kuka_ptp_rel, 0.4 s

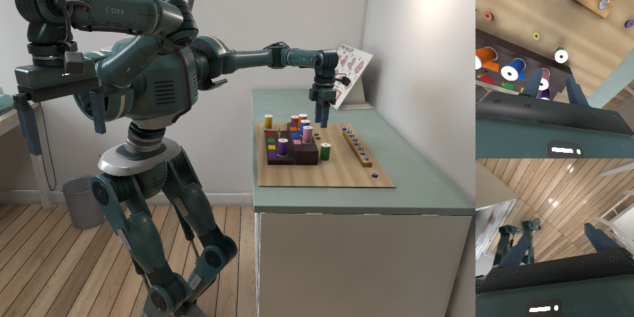R joints 122 -11 84 94 57 98 92, 340 -486 338, 0 0 -100, 0 -100 0, 110. L joints 81 75 -75 107 -90 96 -104, 412 381 143, 0 -1 -100, 70 -71 1, 47. Torso joints 373. Base. Camera 934 -822 568, -54 74 -40, 81 59 0

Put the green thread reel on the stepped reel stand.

R: PTP_REL {A1 -0.04, A2 0.06, A3 0.04, A4 -0.06, A5 0.04, A6 -0.02, A7 0.03}
L: PTP_REL {A1 -4.54, A2 -2.86, A3 -2.08, A4 -4.74, A5 -3.55, A6 -5.83, A7 -2.01}
